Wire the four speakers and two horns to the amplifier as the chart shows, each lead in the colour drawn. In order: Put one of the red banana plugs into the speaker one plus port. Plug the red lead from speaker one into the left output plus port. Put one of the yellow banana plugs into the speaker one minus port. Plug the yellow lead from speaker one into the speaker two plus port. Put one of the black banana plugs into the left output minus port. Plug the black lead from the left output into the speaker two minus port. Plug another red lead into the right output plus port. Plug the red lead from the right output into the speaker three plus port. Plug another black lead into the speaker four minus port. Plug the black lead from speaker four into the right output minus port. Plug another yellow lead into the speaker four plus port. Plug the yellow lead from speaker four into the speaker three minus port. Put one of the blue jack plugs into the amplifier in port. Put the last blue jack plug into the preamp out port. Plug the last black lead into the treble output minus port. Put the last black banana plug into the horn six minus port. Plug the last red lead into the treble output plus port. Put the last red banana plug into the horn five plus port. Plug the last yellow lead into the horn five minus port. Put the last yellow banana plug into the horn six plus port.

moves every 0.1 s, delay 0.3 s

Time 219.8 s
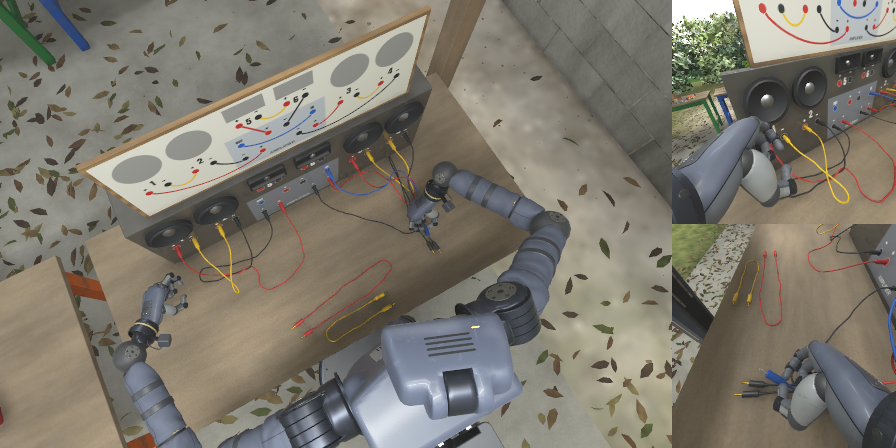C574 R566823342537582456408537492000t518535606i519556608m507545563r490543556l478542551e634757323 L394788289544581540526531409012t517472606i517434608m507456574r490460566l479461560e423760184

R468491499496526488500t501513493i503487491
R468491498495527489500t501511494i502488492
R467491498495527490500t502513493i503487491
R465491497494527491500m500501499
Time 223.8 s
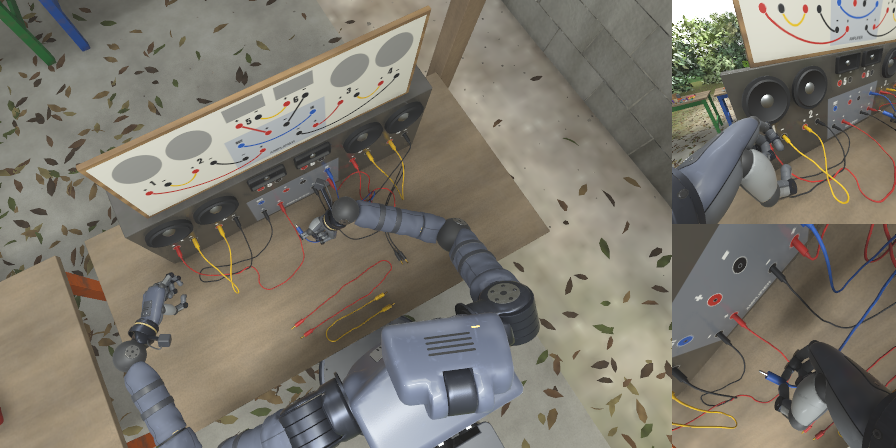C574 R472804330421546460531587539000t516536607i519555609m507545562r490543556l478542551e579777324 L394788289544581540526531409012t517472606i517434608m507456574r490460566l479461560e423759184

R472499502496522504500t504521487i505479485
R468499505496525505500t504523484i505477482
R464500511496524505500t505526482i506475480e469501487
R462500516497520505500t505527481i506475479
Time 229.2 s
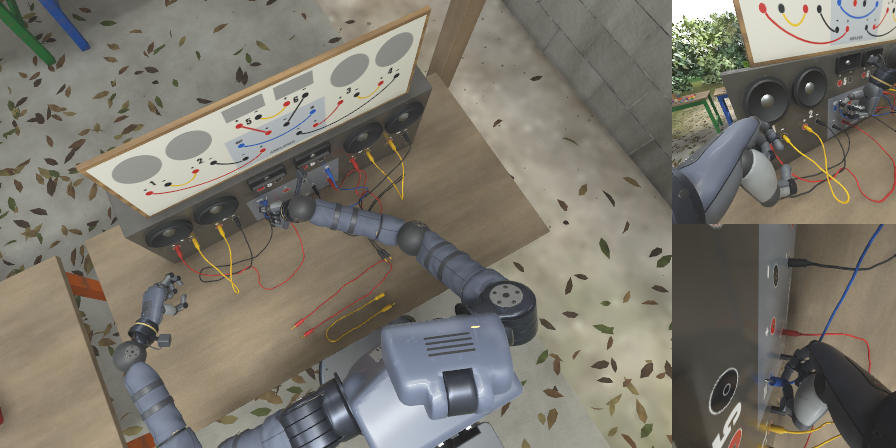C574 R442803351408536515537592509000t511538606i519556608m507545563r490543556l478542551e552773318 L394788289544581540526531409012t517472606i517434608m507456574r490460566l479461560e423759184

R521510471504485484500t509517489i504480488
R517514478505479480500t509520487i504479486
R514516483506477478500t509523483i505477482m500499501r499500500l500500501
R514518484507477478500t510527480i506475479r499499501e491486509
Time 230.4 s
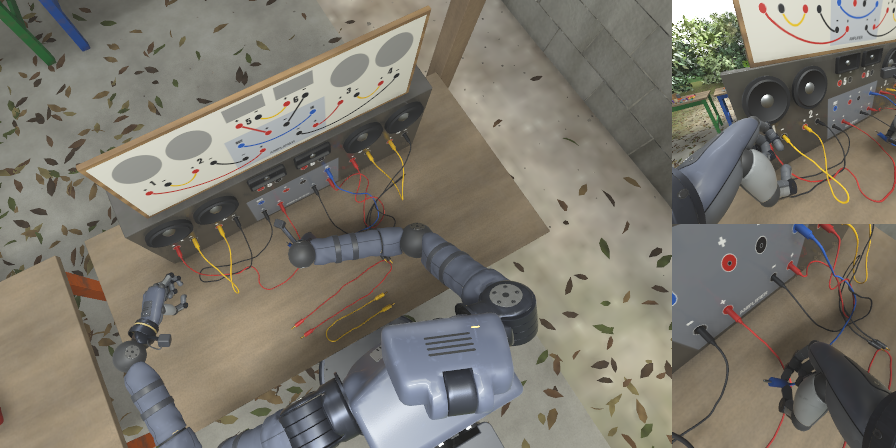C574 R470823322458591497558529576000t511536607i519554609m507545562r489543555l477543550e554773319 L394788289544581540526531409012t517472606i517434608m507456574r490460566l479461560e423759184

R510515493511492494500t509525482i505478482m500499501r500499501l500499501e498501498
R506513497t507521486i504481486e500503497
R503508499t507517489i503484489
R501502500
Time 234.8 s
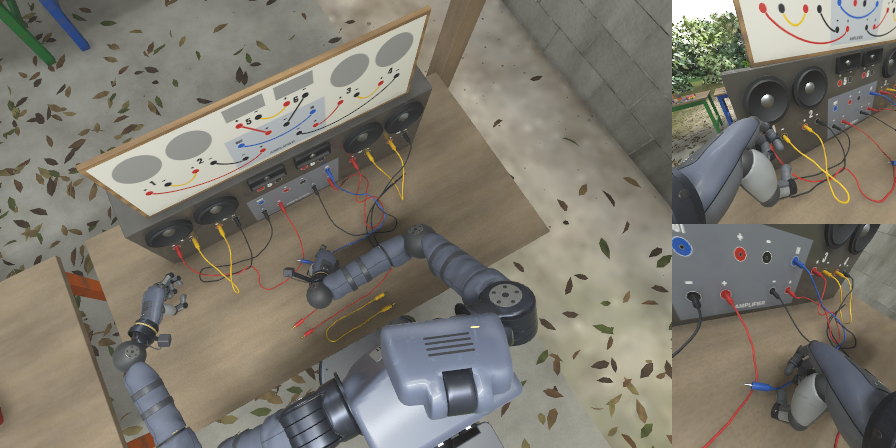C574 R480829316468594514541500591012t517528607i517566608m507543574r490540566l479539559e557773321 L394788289544581540526531409012t517472606i517434608m507456574r490460566l479461560e423759184

R498507502501491503500
R499504501500495502500
R500502500
R500500499500500500500
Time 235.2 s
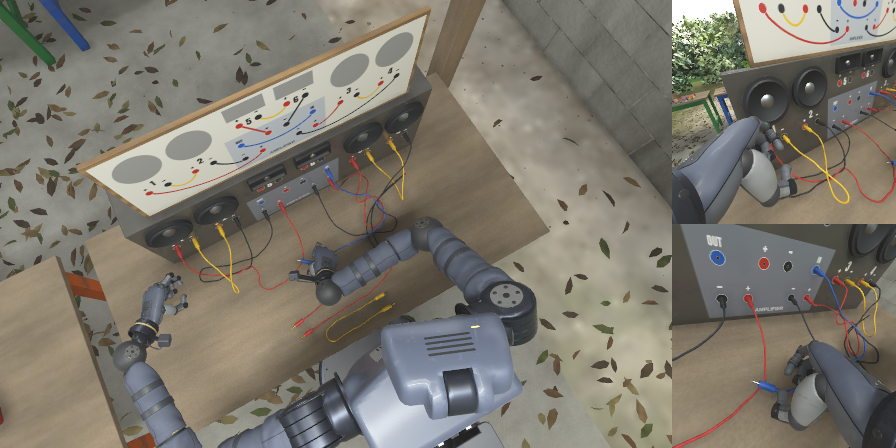C574 R478830317461592509521500598012t517528607i517566608m507543574r490540566l479539559e562772324 L394788289544581540526531409012t517472606i517434608m507456574r490460566l479461560e423759184

hold
R500500500
R499502501
R495508501500501500500e494500497
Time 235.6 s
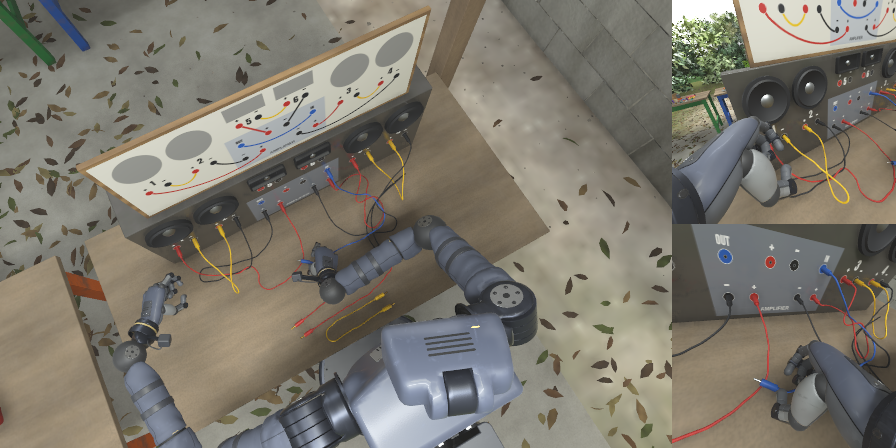C574 R478831317460591507518500598012t517528607i517566608m507543574r490540566l479539559e562772325 L394788289544581540526531409012t517472606i517434608m507456574r490460566l479461560e423759184

R491514501e490502494
R490516502500501500500e490504492
R492515501e493504492
R496511500
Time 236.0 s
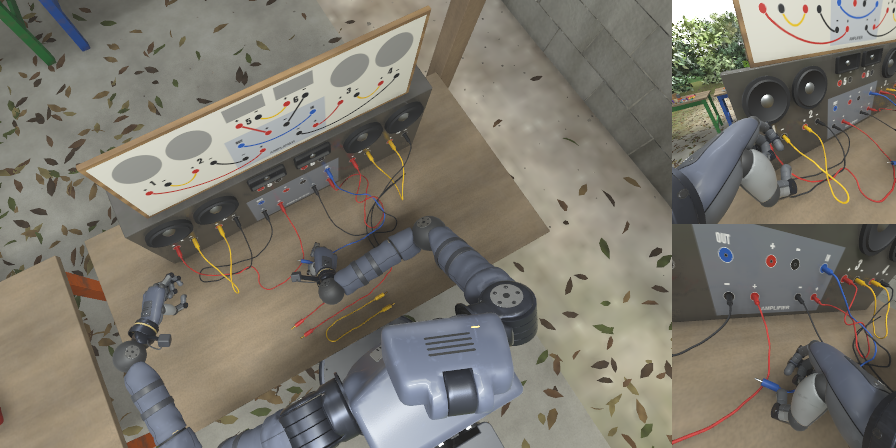C574 R476834318460591508519500598012t517528607i517566608m507543574r490540566l479539559e560772323 L394788289543581540526531409012t517472606i517434608m507456574r490460566l479461560e423759184

R499508499
R500505500
R500503501
Rt501500500
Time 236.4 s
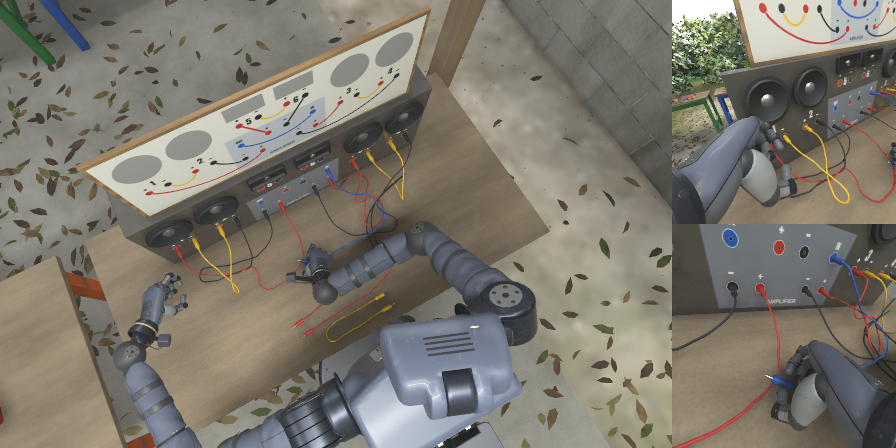C574 R473839318460591508520500598012t517528607i517566608m507543574r490540566l479539559e558774321 L394788289544581540526531409012t517472606i517434608m507456574r490460566l479461560e423759184

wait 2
Rt500505500i500495500
R501499500i501495500
Ri501495500
Ri501495500
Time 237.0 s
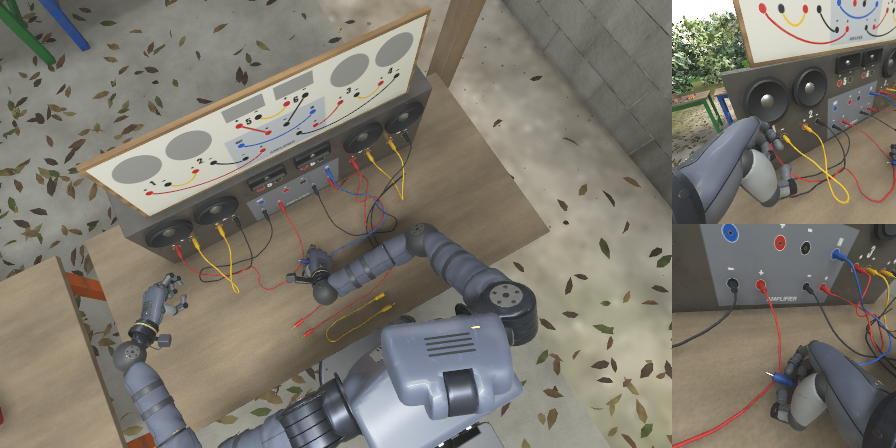C574 R473840318460591508520500598011t518528606i517565608m507543574r490540566l479539559e558774320 L394788289544581540526531409012t517472606i517434608m507456574r490460566l479461560e423759184

Rt500501500i500495500
Rt500502500i500495500
Rt501502498i501496498
Rt502513493i503488492m500500497r500501498l500501498
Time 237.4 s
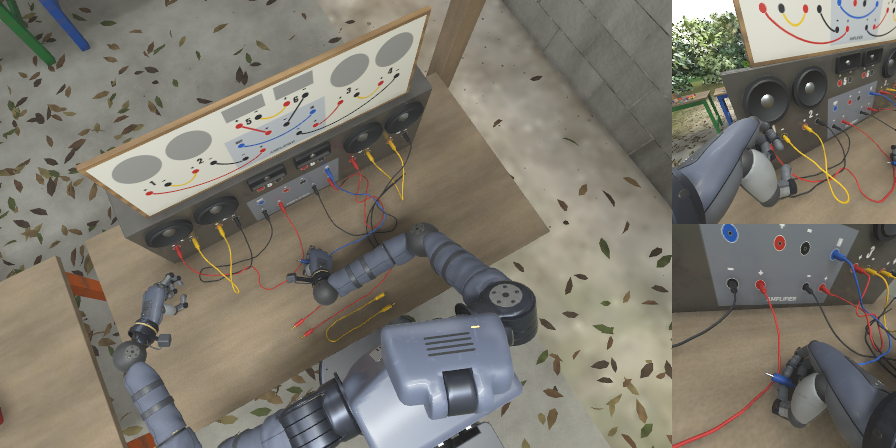C574 R473840318460591508520500598003t517533606i519559608m507543574r490540566l479539559e558774320 L394788289544581540526531409012t517472606i517434608m507456574r490460566l479461560e423759184

Rt503521486i505481485r500500497l501500497
Rt503523485i504479484m500500497l501500497
Rt503524485i503478484m500500497r500500497l501500497
Rt503523486i505478484m500500497r500500497
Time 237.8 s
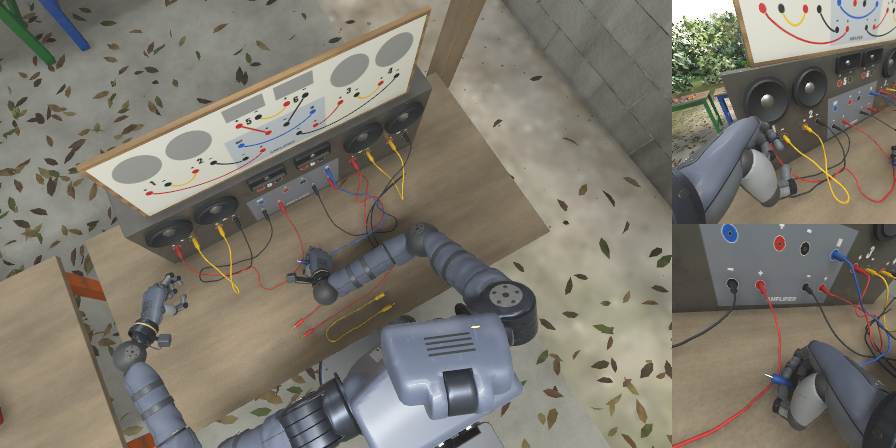C574 R473840318460591508520500598000t518535605i520556607m507543573r490541565l479539558e558774320 L394788289544581540526531409012t517472606i517434608m507456574r490460566l479461560e423759184

R500499500m500500497l500500498
R499494500500501500500m500500497r500500497l500500498
R499487500498502500500
R498477499493506501500m500500497r500501497l500501498
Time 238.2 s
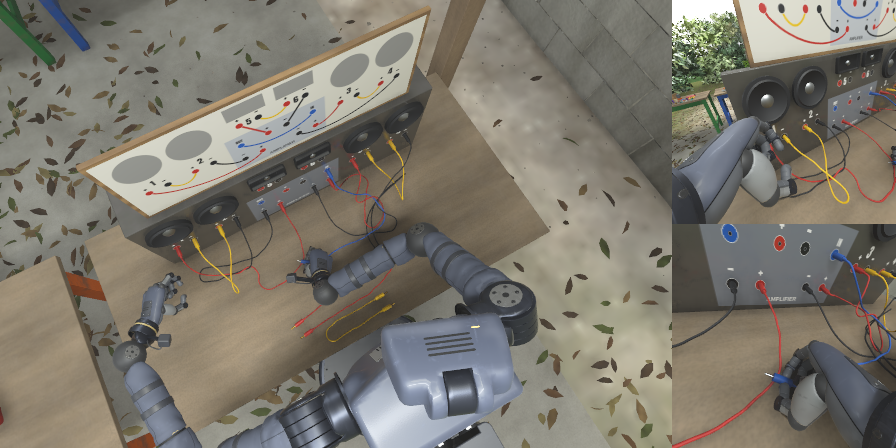C574 R473840318460591508520500598000t517536605i519556607m507543569r490540561l479539555e558774320 L394788289544581540526531409012t517472606i517434608m507456574r490460566l479461560e423759184

R498468498488512502500e498493507
R496460496484516502500m500500497l500501498e494492505
R494455493482518502500m500501498r499501499l500501499e491494501
R491454493481520504500e489496497
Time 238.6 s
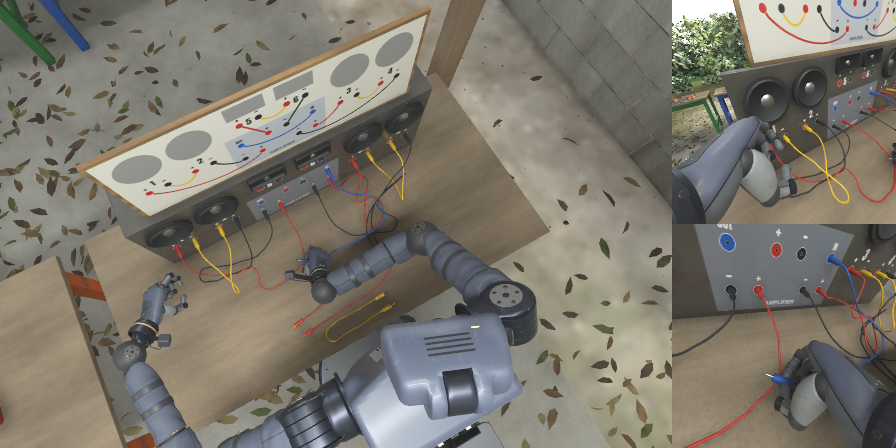C574 R473830317459591503529510595000t517536605i519556607m507544565r491541558l479540552e558772322 L394788289544581540526531409012t517472606i517434608m507456574r490460566l479461560e423759184

R488458497481520506500e488497496
R484466503481520509500m500501499r500501499l500501499e492500495
R482476511481520513500e498503495
R480487517482519517500e504507496
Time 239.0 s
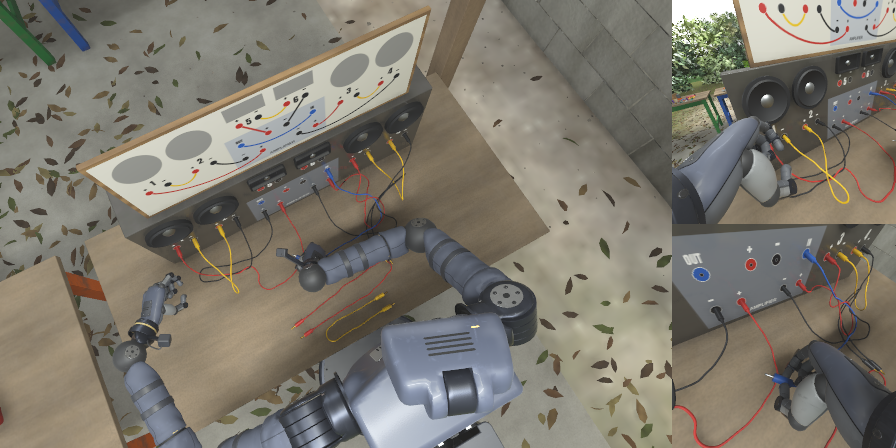C574 R470813315454589492550533580000t517536605i519556607m507544563r490541557l478541551e553770322 L394788289544581540526531409012t517472606i517434608m507456574r490460566l479461560e423759184

R479495522484519520500e509510495
R479500526486519521500t504523485i505476483r500501500e510512494
R478502528488518522500
R478505530489518522500
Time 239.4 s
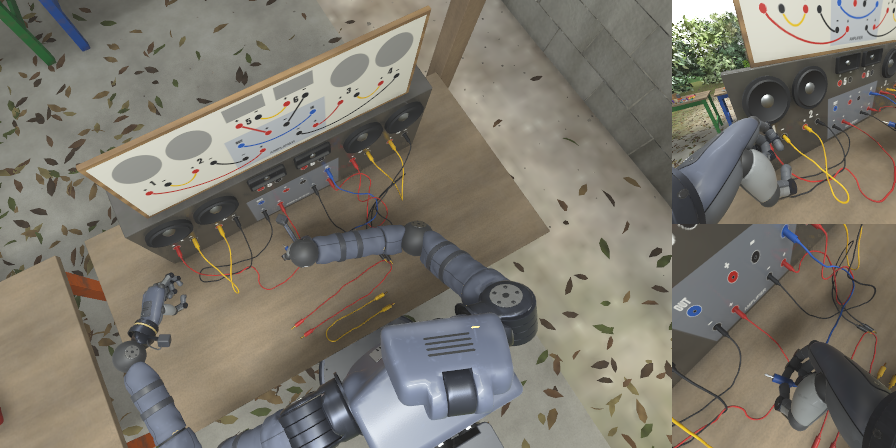C574 R459803321430570486558567546000t517536605i519556607m507545562r490542556l478542551e554773320 L394788289544581540526531409012t517472606i517434608m507456574r490460566l479461560e423759184

R478505531491518521500
R478505531494513515500t505524484i505476481
R479504530497507509500e490490505
R484502523499503504500e491485511
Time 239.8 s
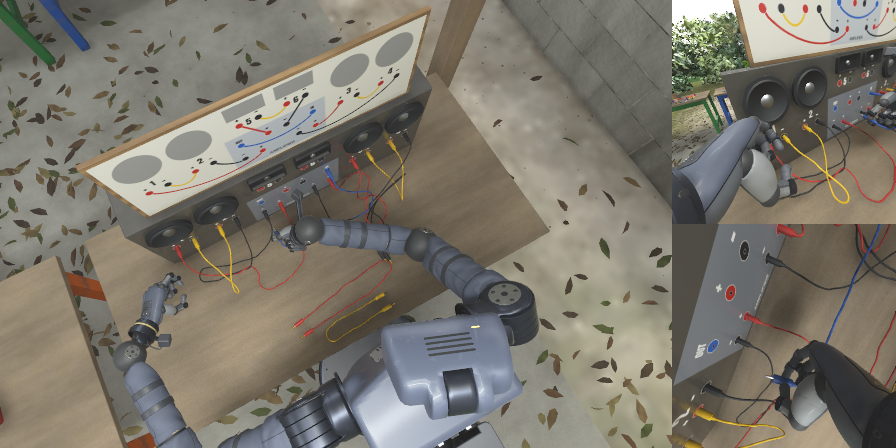C574 R450804333412547495545587521000t516536605i519556608m507545562r490543556l478542551e557778316 L394788289544581540526531409012t517472606i517434608m507456574r490460566l479461560e423759184

R491502515e494488509
R496501507e497494505
hold
hold
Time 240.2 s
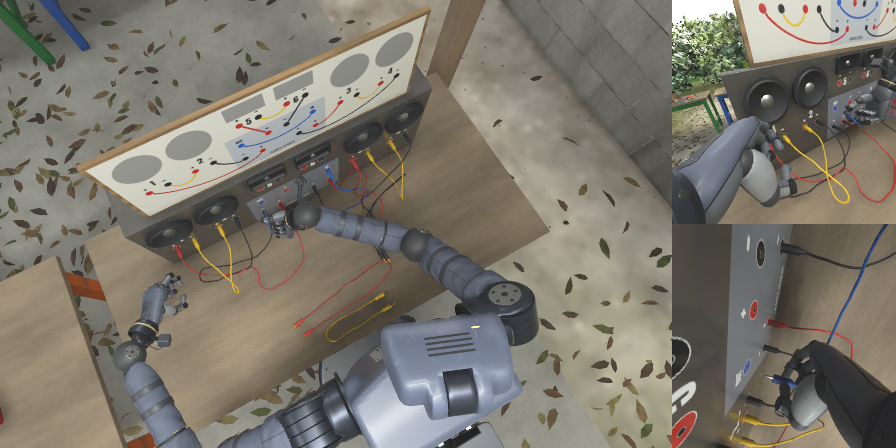C574 R442805345407536502536592513000t516536605i519556608m507545562r490543556l478542551e553773318 L394788289544581540526531409012t517472606i517434608m507456574r490460566l479461560e423759184

hold
R500500500500501500500
R499501502499501500500
R499501504498501500500e498495503
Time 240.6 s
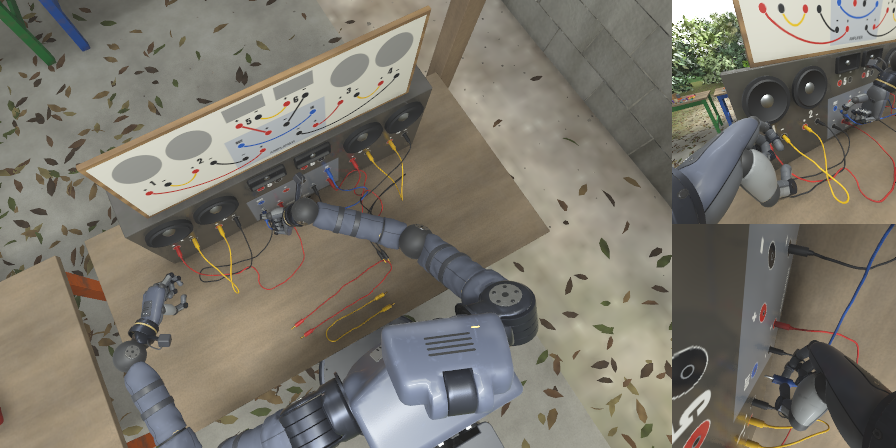C574 R442805346407536502536592513000t516536605i519556608m507545562r490543556l478542551e553773319 L394788289544581540526531409012t517472606i517434608m507456574r490460566l479461560e423759184

R499501505498501499500e498493505
R499501505e497493505
R497501505e497494505
R497499506e497494504
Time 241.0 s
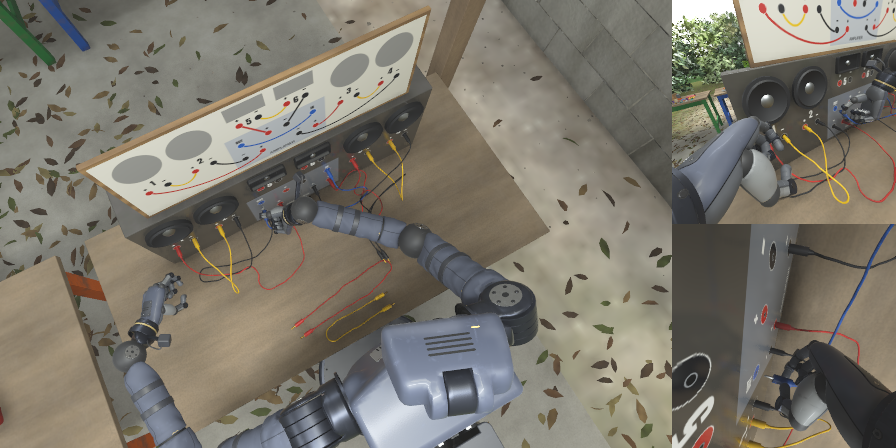C574 R441805347407536503537592511000t516536605i519556608m507545562r490543556l478542551e552771320 L394788289544581540526531409012t517472606i517434608m507456574r490460566l479461560e423759184

R498499505500501500500e497496502
R498498504501502500500
R500498504501503500500
R501497505501503501500
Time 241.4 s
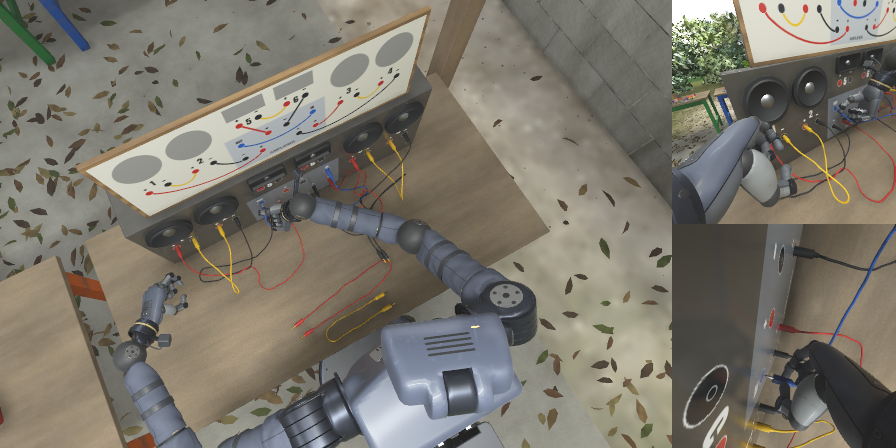C574 R440805350407537504537592510000t516536605i519556608m507545562r490543556l478542551e551769321 L394788289544581540526531409012t517472606i517434608m507456574r490460566l479461560e423759184

R501496506501503501500
hold
R500501501500498500500
hold
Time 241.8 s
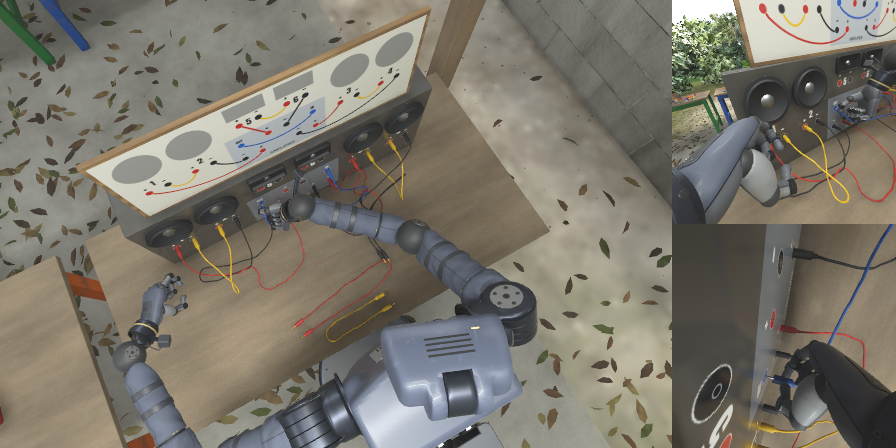C574 R440805350407536508537592510000t515537605i519556608m507545562r490543556l478542551e551769321 L394788289544581540526531409012t517472606i517434608m507456574r490460566l479461560e423759184

hold
hold
hold
R500499500
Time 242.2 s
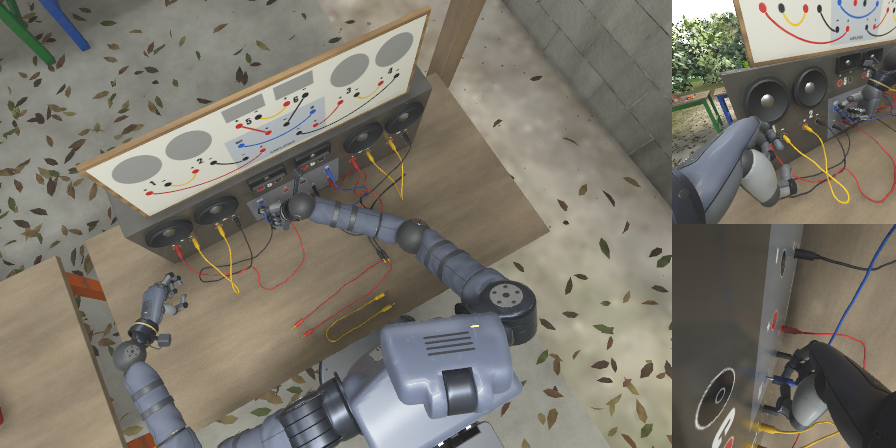C574 R440805350407537506537592510000t515536605i519556608m507545562r490543556l478542551e551769321 L394788289544581540526531409012t517472606i517434608m507456574r490460566l479461560e423759184

hold
Rt507525483i506475480
R500497503500502500500t507528479i507472476
R501494507500505500500t507529478i507472475e499495505
R500494509500507500500
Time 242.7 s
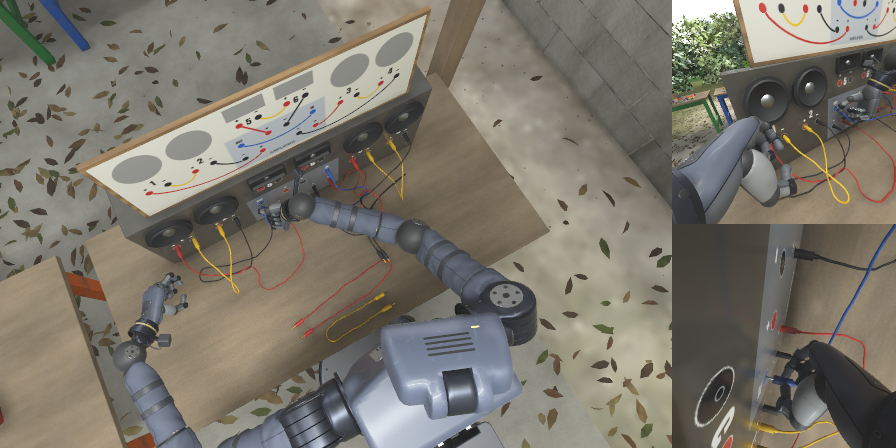C574 R440805350407537506537592510000t515537605i519556608m507545562r490543556l478542551e551769321 L394788289544581540526531409012t517472606i517434608m507456574r490460566l479461560e423759184

R498495510500507500500
R496497509500505499500i508470475
R496497510499503499500
R495497512e493489504
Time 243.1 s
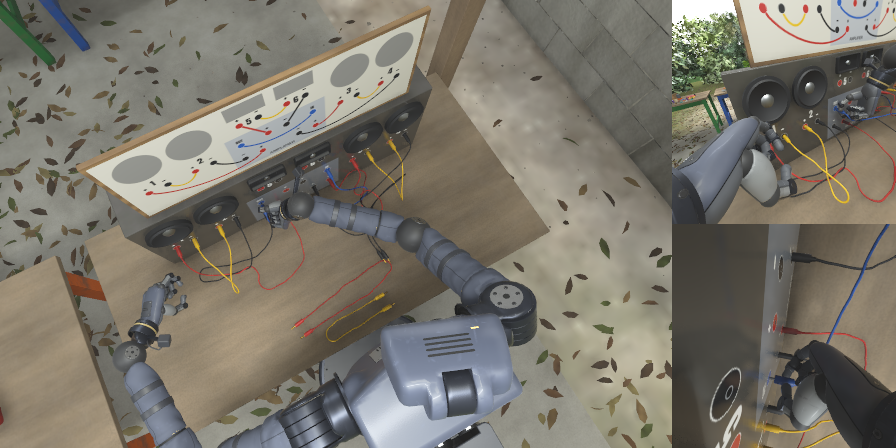C574 R440804352408537513538592506000t512538605i518557608m507545562r490543556l478542551e550767322 L394788289544581540526531409012t517472606i517434608m507456574r490460566l479461560e423760184

R494497513500501500500e494487506
R495498513e495489505
Re496493503
hold
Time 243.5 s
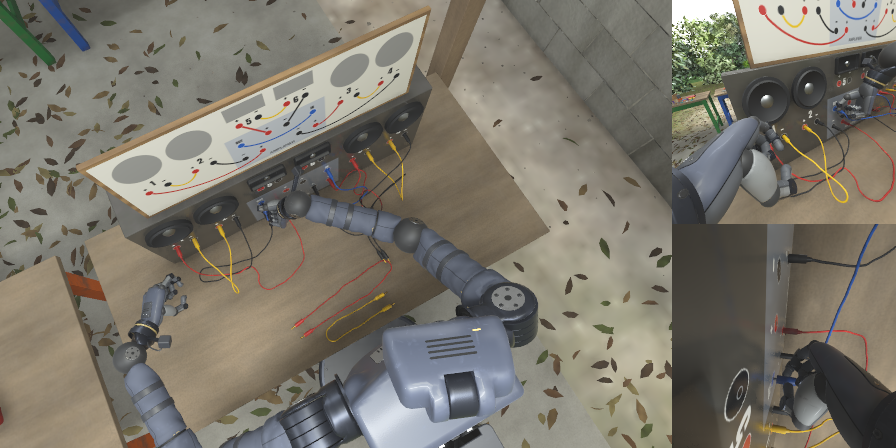C574 R439803353409539514540592504000t511540603i518559608m507545562r490543556l478542551e547765323 L394787288543581540526531409012t517472606i517434608m507456574r490460566l479461560e423759184

Rt512524482i508468474
hold
R496498512
R496497513500500500500
hold
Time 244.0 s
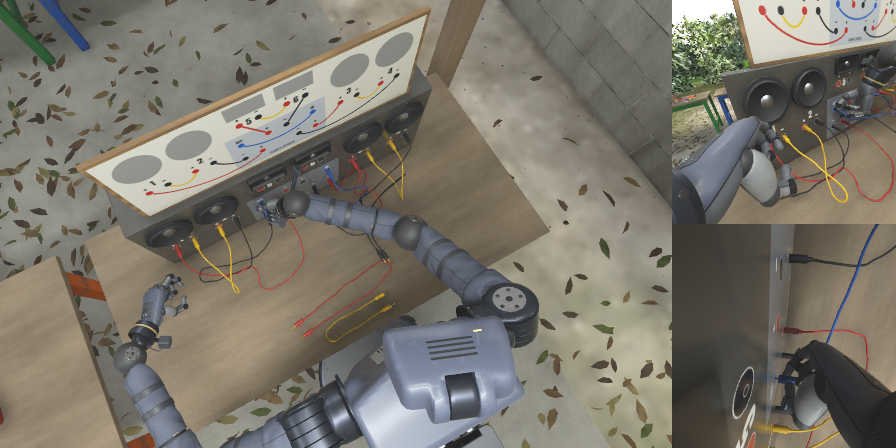C574 R439803354409539514540592504000t510541603i518559608m507545562r490543556l478542551e547764323 L394787288543581540526531409012t517472606i517434608m507456574r490460566l479461560e423759184

R497498514
hold
R498499511e498494504
R497500511
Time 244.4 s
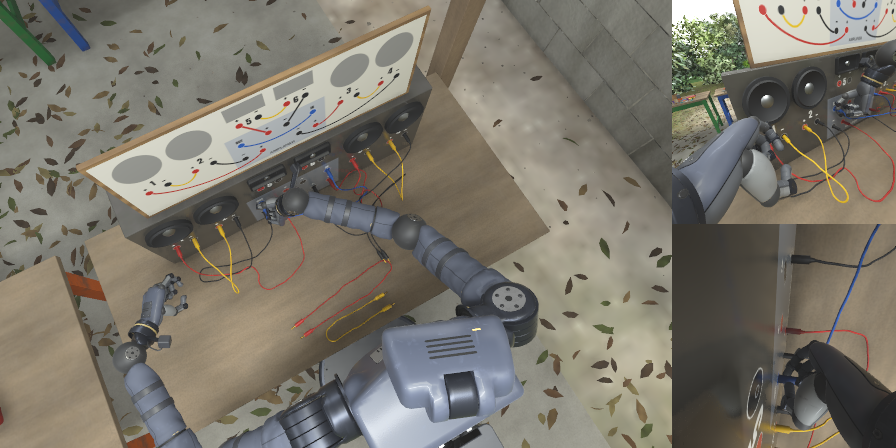C574 R439803355409540514540591503000t511541603i518559608m507545562r490543556l478542551e547763324 L394787289543581540526531409012t517472606i517434608m507456574r490460566l479461560e423759184

hold
R496500510
R496499510
hold
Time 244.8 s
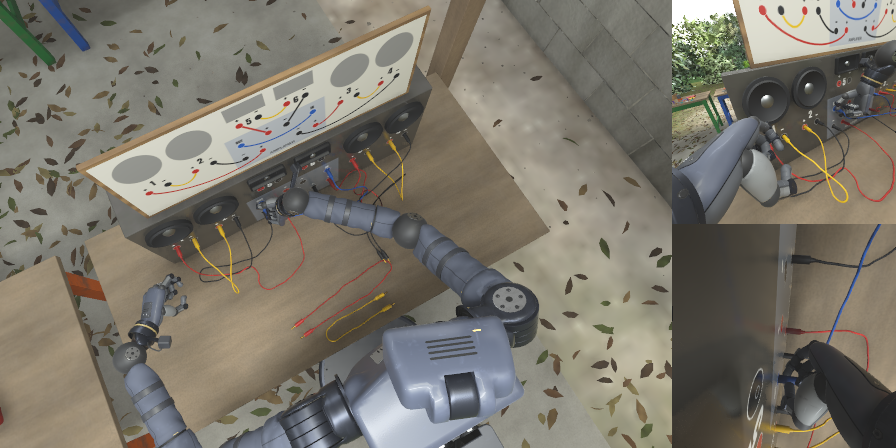C574 R439803355409540514540591503000t511541603i518559608m507545562r490543556l478542551e547762324 L394787288543581540526531409012t517472606i517434608m507456574r490460566l479461560e423759184

R497499511
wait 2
R498499507500499500500t511523483i507470477
R499499504500497500500t509515492i505478486m500499504r500499502l500499501e503496504
R500499501500496500500t507499500i501495496m500498507r500498507l501498505e504495507
R500499500t505489503i499506500m500499507r500498509l501498508e504495506
R500499499500498500500t506488503i499507499m499499508r500499508e502497503
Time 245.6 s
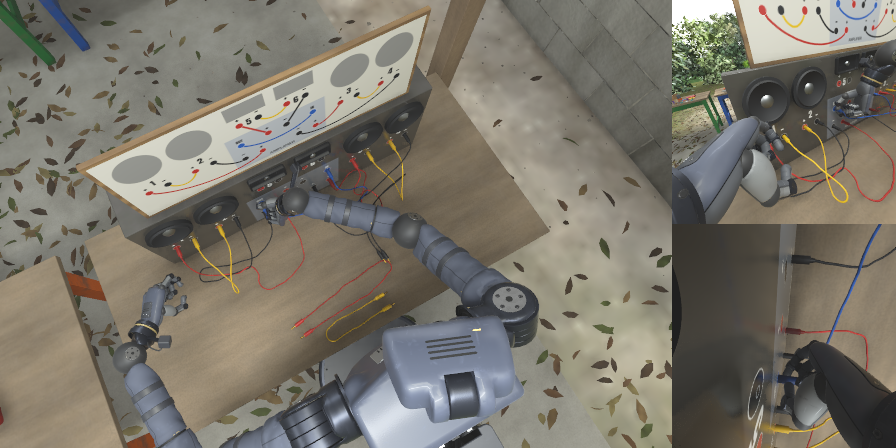C574 R439803354409540511541591504000t511540604i518559608m507544564r490542557l478541551e547762325 L394788289544581540526531409012t517472606i517434608m507456574r490460566l479461560e423759184

R501499497t504488503i499507500m499500506r500500506l500499504
R505500494500499500500t501496501m500499505r500500504
R513499492500498500500i500501500m500501504r499501504e514514498 L499500499
R527494490501491497500i500498500m500501502l500500501e524517501
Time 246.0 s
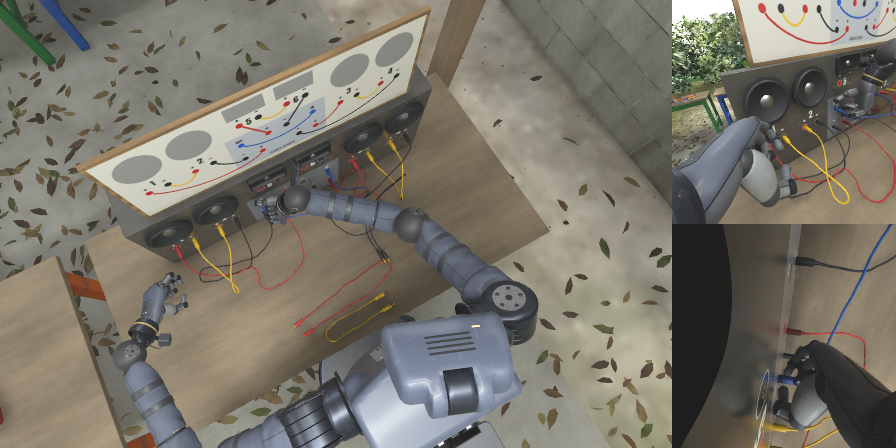C574 R439802354409540509540591504011t518528607i517566607m506543572r490540565l479539559e549761327 L394788289544581540526531409012t517472606i517434608m507456574r490460566l479461560e423759184

R538489488503484495500m500501500e533510510 L501499500
R541484488505476494500t500501500m500500499r500500499 L502499501
R539482486508470494500
R539482484511468497500r501500498
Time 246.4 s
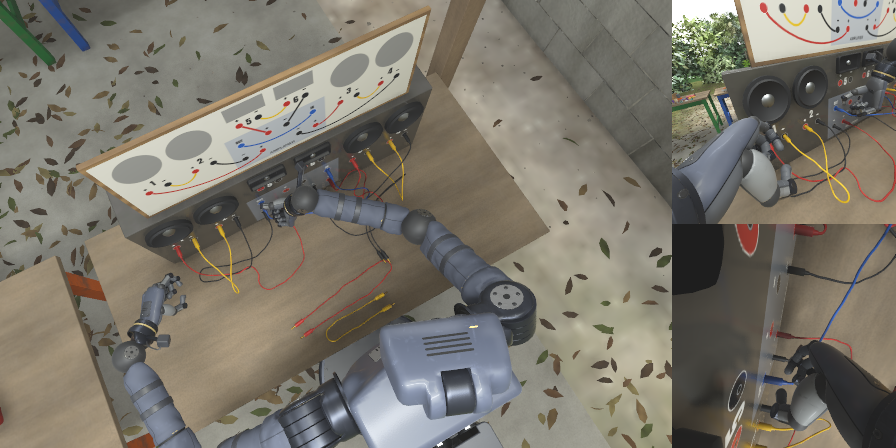C574 R449800350410543499543590511012t517528607i517566608m506544575r489541569l478539560e558766328 L393788289544581540526531409012t517472606i517434608m507456574r490460566l479461560e423760184

R541486481513469500500
R543492480513469504500r500500499
R543498480512470507500e552499505
R541504482510470508500
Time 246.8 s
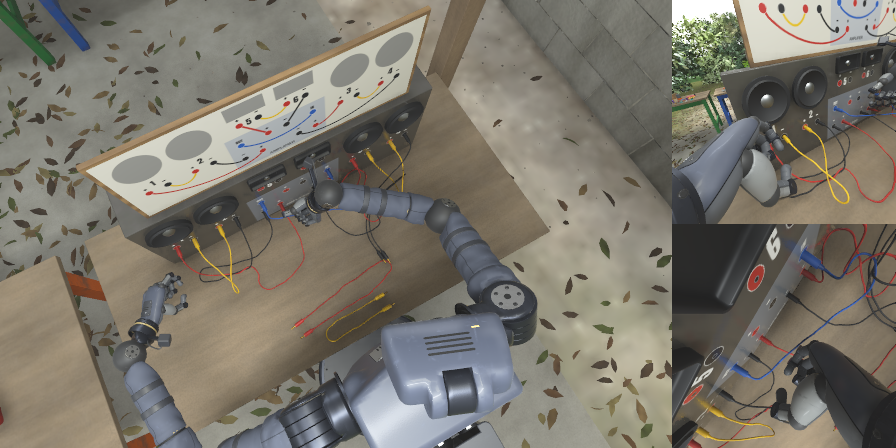C574 R469792341421550465532582547011t518529607i517565608m506543574r490541567l478539560e574764335 L393788289544581540526531409012t517472606i517434608m507456574r490460566l479461560e423760184

R538508485509470508500
R533511488509470507500
R529512491509470506500
R527513494508470505500
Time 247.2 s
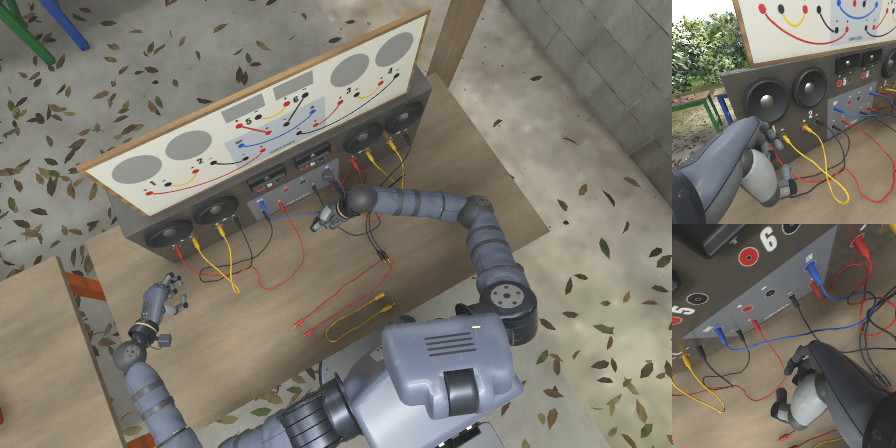C574 R485794333434549444502576565011t518529607i517565608m506543574r490540566l478539560e596764335 L394788289544581540526531409012t517472606i517434608m507456574r490460566l479461560e423759184

R525513496508470504500
R523513497509470504500
R522513498510470504500
R521514499512469504500
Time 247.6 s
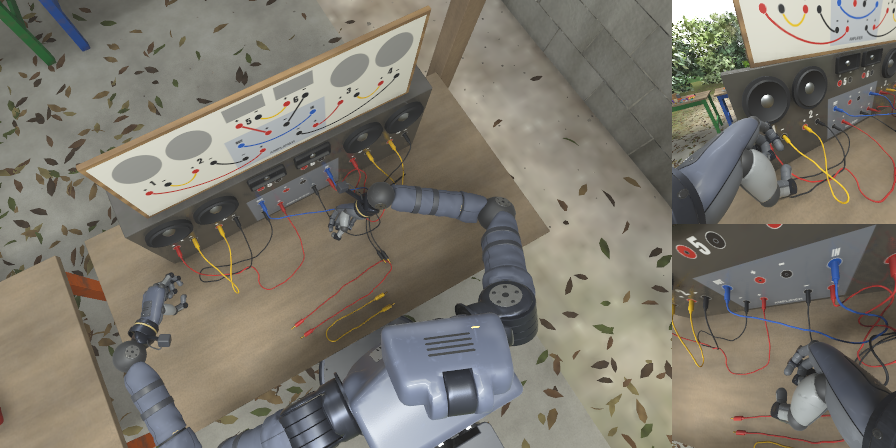C574 R498799329459554426466566567011t518529607i517565608m506543574r490540566l478539560e606762334 L394788289544581540526531409012t517472606i517434608m507456574r490460566l479461560e423759184

R519514500513469504500
R518514500513469505500
R517515501513469506500
R517515502514470507500e502496502
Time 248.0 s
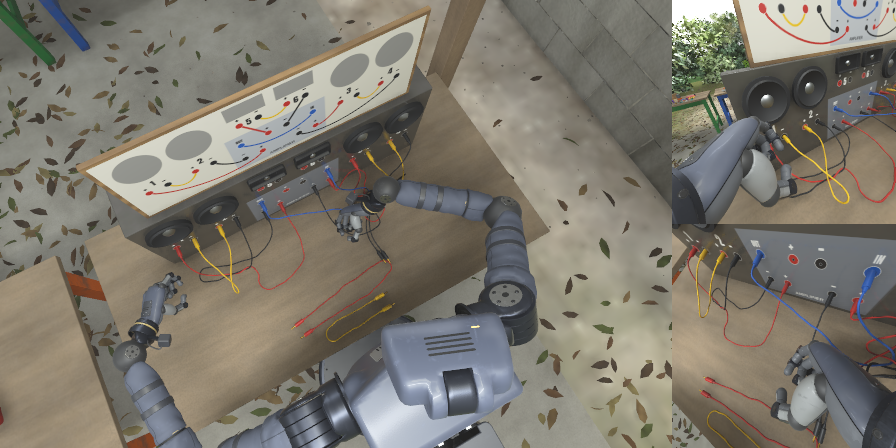C574 R508806329490565425435553554011t518529607i517565608m506543574r490540566l478539560e608761335 L394788289544581540526531409012t517472606i517434608m507456574r490460566l479461560e423759184

R516515502514470508500
R515515502513470509500
R514515501512470510500
R513515502510471512500
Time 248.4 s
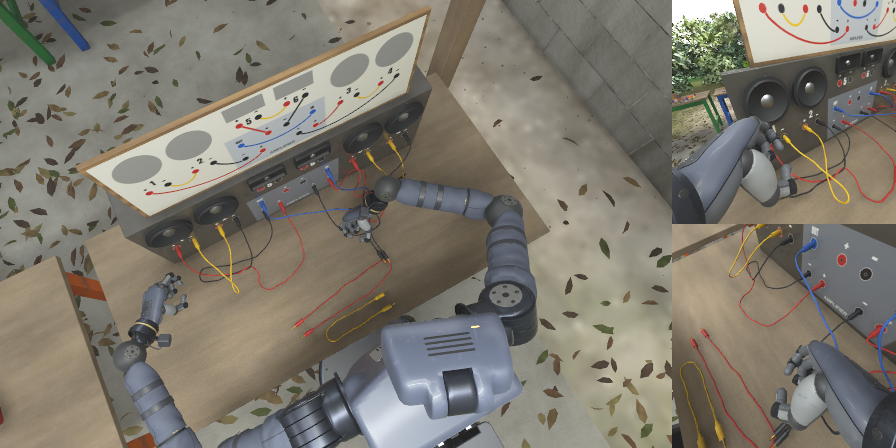C574 R517814330515581443409534524011t518529607i517565608m506543574r490540566l478539560e609760335 L394788289544581540526531409012t517472606i517434608m507456574r490460566l479461560e423759184

R512515502508471513500
R511514502506471513500
R510513501504471513500
R509513500501472512500
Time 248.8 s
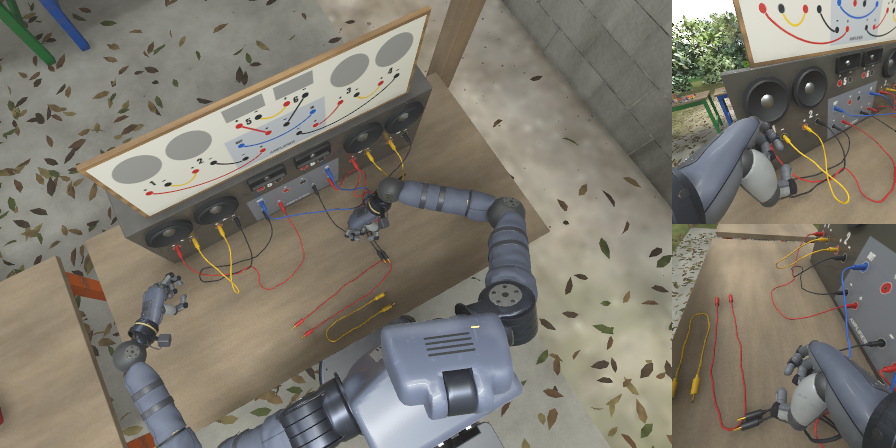C574 R522821332521591464402516486011t518529607i517565608m506543574r490540566l478539560e611761333 L394788289544581540526531409012t517472606i517434608m507456574r490460566l479461560e423759184

R508513499499475510500
R506512499499482507500
R505510499499490503500
R503506499499495501500
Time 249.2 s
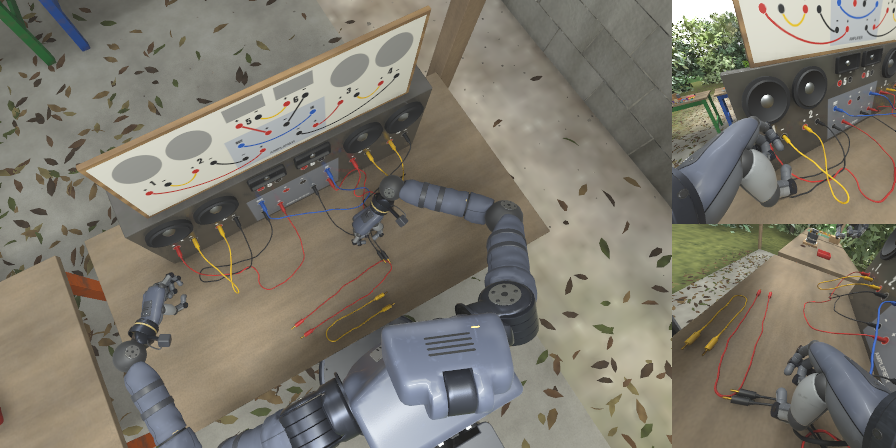C574 R526826332518594472412503453011t518529607i517565608m506543574r490540566l478539560e609764332 L394788289544581540526531409012t517472606i517434608m507456574r490460566l479461560e423759184

hold
hold
hold
R500508494500499500500
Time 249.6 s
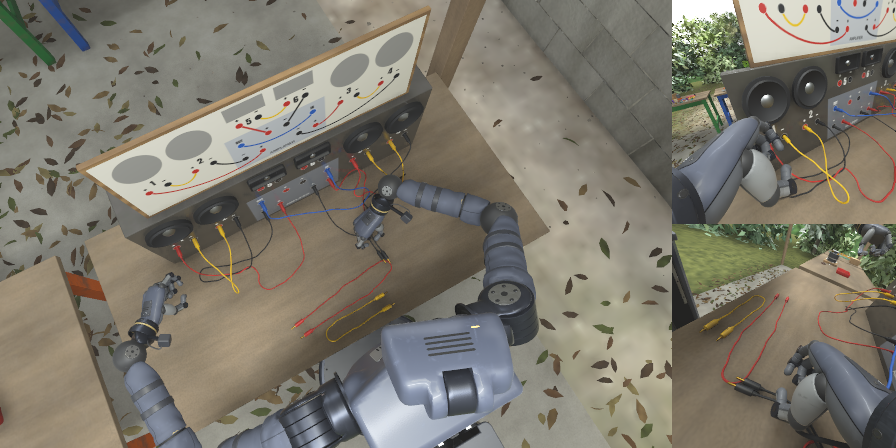C574 R527829332518594472417500445011t518529607i517565608m506543574r490540566l478539560e607766332 L394788289544581540526531409012t517472606i517434608m507456574r490460566l479461560e423759184

R500516489500498500500
R500520491
R500518496
R501515499
R500511500
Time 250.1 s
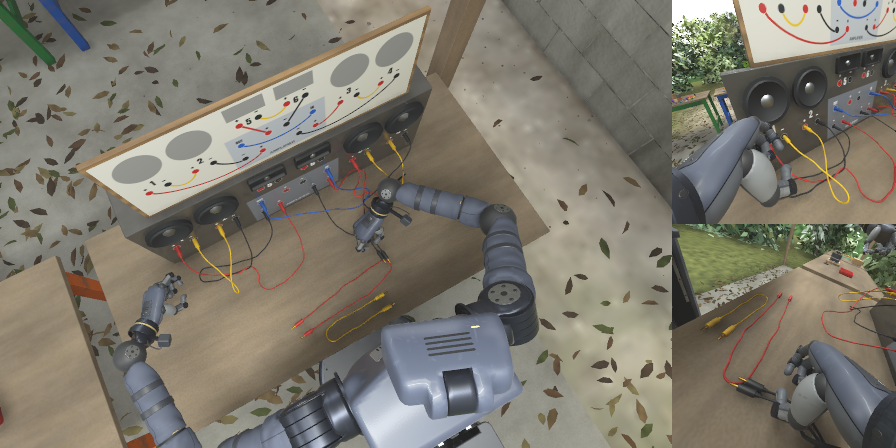C574 R527833329518594473418500443011t518529607i517565608m506543574r490540566l478539560e606768330 L394788289544581540526531409012t517472606i517434608m507456574r490460566l479461560e423759184

R499507500
R498504498
R496502496
R495502493t499500500e497499501
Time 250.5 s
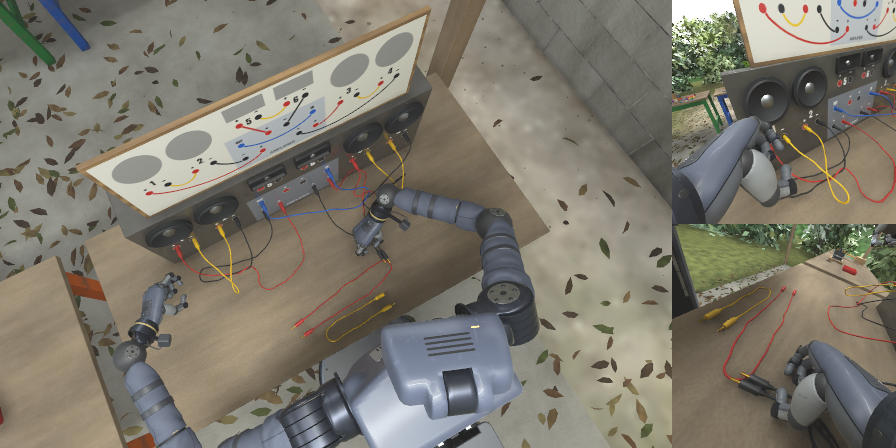C574 R527839329518594473418500443011t518529607i517565608m506543574r490540566l478539560e604770329 L394788289544581540526531409012t517472606i517434608m507456574r490460566l479461560e423759184

R495502489
R495502487
R496501485
R498501485500500500500
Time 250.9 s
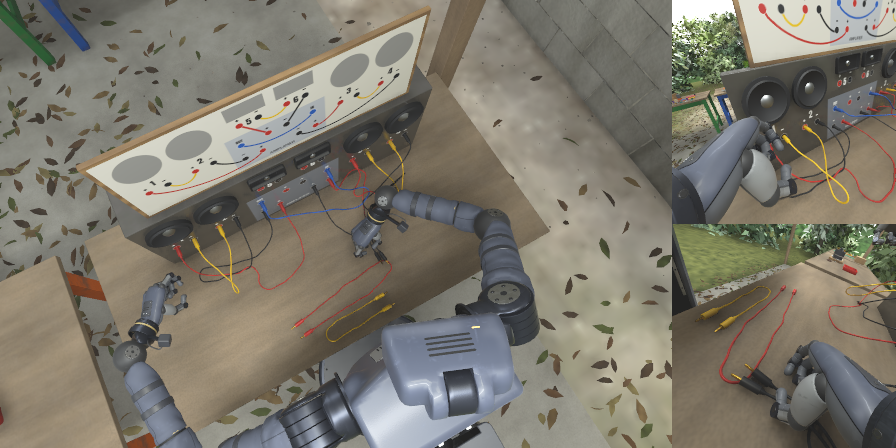C574 R525839327518594473418500443011t518528606i517565608m506543574r490540566l478539560e604770329 L394788289544581540526531409012t517472606i517434608m507456574r490460566l479461560e423759184

R500502486t500499501
R501502489
R501501492
Rt501499502
